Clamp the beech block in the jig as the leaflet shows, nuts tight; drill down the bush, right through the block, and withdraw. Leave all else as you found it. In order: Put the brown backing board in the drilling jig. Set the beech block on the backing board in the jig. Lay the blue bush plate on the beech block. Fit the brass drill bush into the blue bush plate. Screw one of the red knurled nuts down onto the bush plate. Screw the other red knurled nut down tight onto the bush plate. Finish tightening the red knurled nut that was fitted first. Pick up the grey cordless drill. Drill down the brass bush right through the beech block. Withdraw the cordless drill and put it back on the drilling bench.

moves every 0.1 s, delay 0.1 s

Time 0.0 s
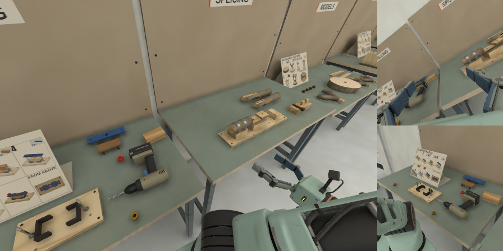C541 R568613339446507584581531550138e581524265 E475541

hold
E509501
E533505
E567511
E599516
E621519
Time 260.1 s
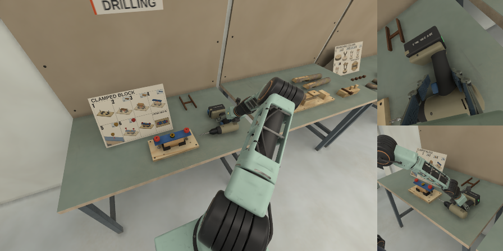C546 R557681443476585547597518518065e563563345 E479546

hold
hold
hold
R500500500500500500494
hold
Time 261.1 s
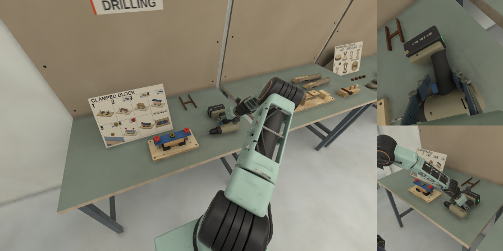C546 R557681443476585546597518517068e562563345 E479546

R500500500
hold
R501497498
R503490494
R506480489e507481489
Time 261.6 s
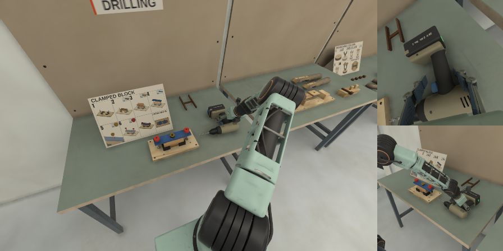C546 R557680442476585546597518518080e563562345 E479546

R508471484e509473484
R509465480499500500519
R509463478
R510462477500499500540
R509462476500499501536
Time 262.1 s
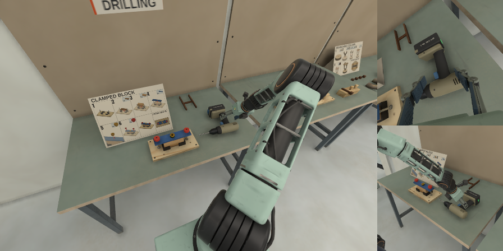C546 R562663432476585547597517517091e566546336 E479546

R509464477499500501537
R506471481
R505480487499499500513
R503489493
R502495497
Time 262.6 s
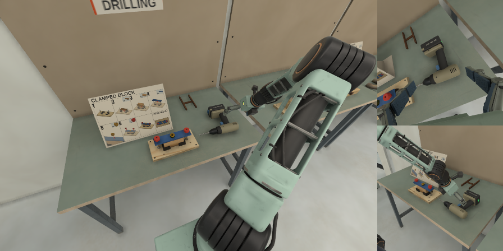C546 R566647422476585546597518518137e565531324 E479546

hold
hold
R500500500
hold
hold
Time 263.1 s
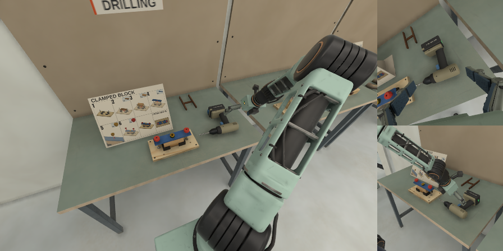C546 R566646422476585546597518518137e565530324 E479546

hold
hold
hold
hold
hold
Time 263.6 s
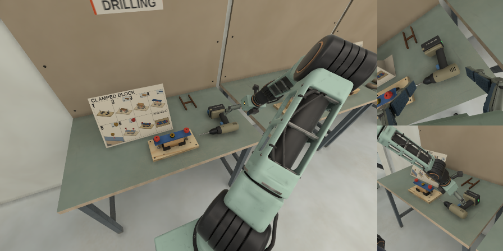C546 R566646422476585546597518518137e565530324 E479546

done
